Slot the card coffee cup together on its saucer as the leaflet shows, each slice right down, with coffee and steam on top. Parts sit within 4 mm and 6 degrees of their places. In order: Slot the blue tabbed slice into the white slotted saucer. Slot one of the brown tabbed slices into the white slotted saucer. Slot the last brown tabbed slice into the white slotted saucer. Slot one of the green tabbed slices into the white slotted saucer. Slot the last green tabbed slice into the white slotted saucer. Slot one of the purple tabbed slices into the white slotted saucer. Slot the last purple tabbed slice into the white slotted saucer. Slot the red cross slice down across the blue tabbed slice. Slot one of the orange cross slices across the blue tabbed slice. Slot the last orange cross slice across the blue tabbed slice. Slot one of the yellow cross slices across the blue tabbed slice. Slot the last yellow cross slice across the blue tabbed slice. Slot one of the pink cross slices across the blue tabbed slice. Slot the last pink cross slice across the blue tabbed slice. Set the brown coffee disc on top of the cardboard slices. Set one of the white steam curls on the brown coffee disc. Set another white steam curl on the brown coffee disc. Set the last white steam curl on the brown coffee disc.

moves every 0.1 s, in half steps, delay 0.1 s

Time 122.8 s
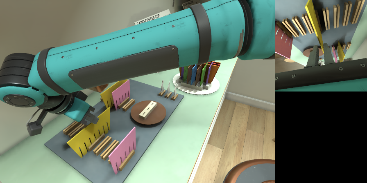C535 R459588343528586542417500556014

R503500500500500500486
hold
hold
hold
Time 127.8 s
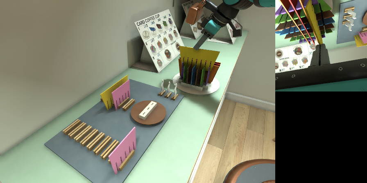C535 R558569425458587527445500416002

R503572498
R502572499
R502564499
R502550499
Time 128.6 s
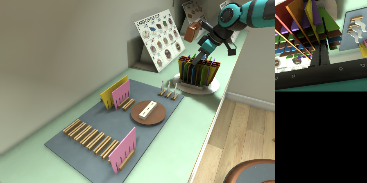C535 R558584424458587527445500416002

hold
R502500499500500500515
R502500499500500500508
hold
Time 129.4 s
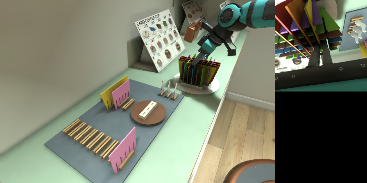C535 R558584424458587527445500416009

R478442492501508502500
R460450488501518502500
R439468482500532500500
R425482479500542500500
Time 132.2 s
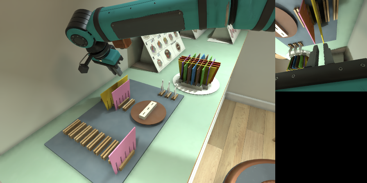C535 R473580398529586541417501556014

hold
hold
hold
hold
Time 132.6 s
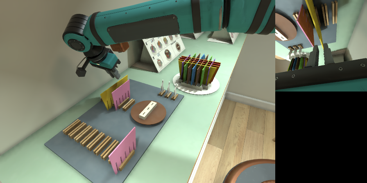C535 R472581398529587541417501556014

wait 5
R503512500
R504526499
R504538499
R502538499
R502528499
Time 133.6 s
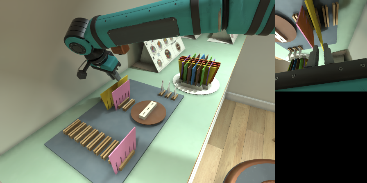C535 R472585398529587541417501556014

hold
hold
R502498499501500502486
hold
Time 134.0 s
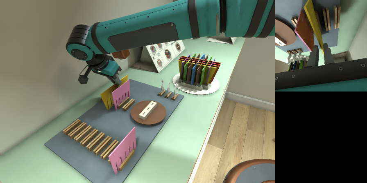C535 R472588398529587541417501556014

hold
hold
R503494500
R503472500
R503442500
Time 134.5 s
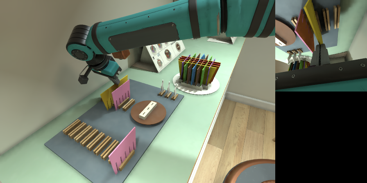C535 R472588398528586542417500556002

R502404499
R502376499
R506358501
R514356504500498500500
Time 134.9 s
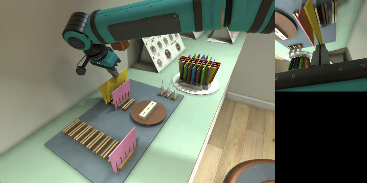C535 R472575398528587541417500556002

R533376515500492500500
R553404524500482500500
R570438533500470500500
R582464538500460500500
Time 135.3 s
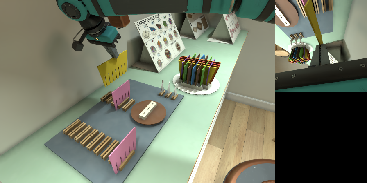C535 R477557400526587543415500552002

R592482543500452500500
R601492548500448500500
R609494550501446502500
R613496550503446501500
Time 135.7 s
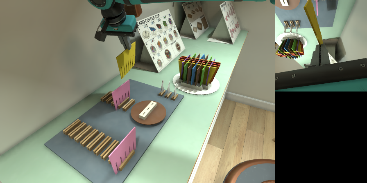C535 R490554407515587547404501530002

R614496550503446501500
R614496550502446499500
R615496549500448500500
R614496549500448500500
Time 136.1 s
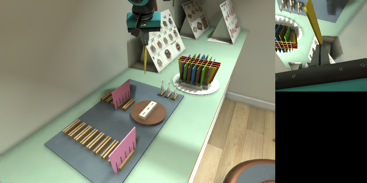C535 R507554415501587550400500501002

R615498549500448502500
R614498548502448502500
R615496549502446502500
R614496547502446500500
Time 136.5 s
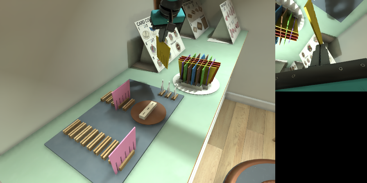C535 R525554423487587548404500474002

R615496547502446500500
R616496547502448501500
R615496545500448500500
R614496543500448500500
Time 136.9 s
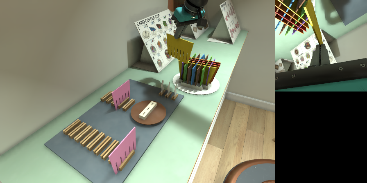C535 R542554430474587542415500448002

R603496540501448498500
R592498535503448499500
R579500528503450500500
R570504525502456501500
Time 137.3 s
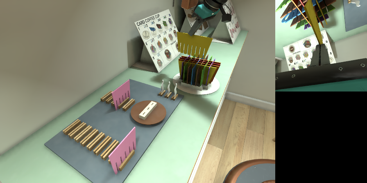C535 R557554437463587534432500426002

R565514525500470500500
R561524523
R545522517
R527514509
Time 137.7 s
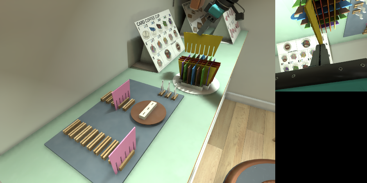C535 R567556441458586527445500416002

hold
hold
hold
hold
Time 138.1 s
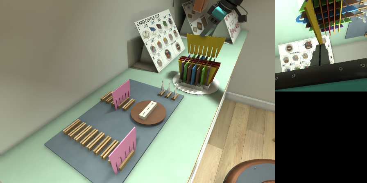C535 R569558442458587527445500416002

hold
hold
R501496494
hold
hold
R500498497
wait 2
R500506497
R499514498
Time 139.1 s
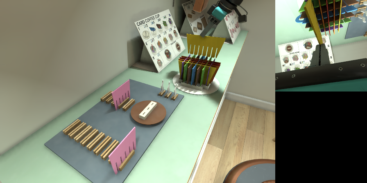C535 R569558441458587527445500416002

R499528498
R500540497
R502554499
R503562498
